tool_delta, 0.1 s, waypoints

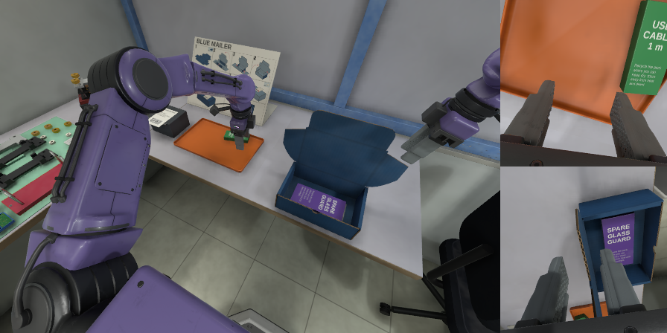R 382 345 352, -24 97 8, -47 -4 -88, 35. L -28 509 582, 2 100 7, 27 -7 96, 58. Base. Camera 575, 0 75 66, 100 0 0

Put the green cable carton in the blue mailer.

R500499501500500500500 L531537515501500505498 B500500500
